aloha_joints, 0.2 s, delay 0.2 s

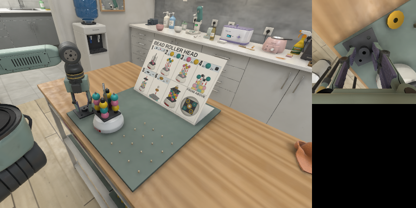R joints -101 102 78 124 73 93 -76, 534 229 38, 0 0 -100, 78 -63 0, 40. Torso joints 603. Base. Camera 241 -349 470, 69 44 -57, 57 -82 6
[-1.759, 1.782, 1.356, 2.165, 1.274, 1.622, -1.332, 0.33, 0.603, 0.000, 0.000, 0.000]

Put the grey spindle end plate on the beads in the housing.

[-1.759, 1.782, 1.355, 2.165, 1.273, 1.622, -1.332, 0.12, 0.603, 0.000, 0.000, 0.000]
